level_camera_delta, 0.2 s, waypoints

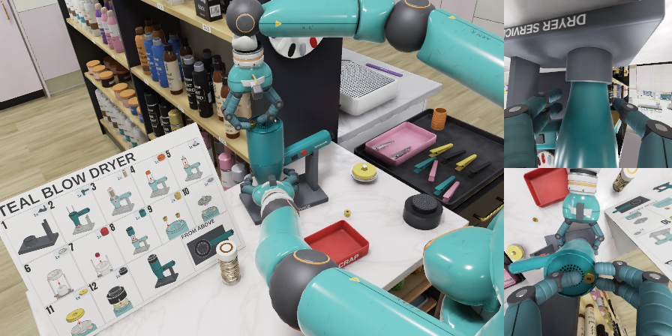R -34 490 801, -1 100 1, -97 -1 -25, 17, tips 0 -18 129, 12 16 130, -12 17 130. L -11 650 814, -9 34 94, -100 0 -9, 74, tips 0 46 145, 12 -45 146, -12 -46 147. Base. Camera 735, -5 60 80, 100 8 0

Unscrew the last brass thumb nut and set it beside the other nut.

R500500499500500500492t500504500i500495500m500495500 L500500500500500500501t500500500i500499500m500500500 B500500500
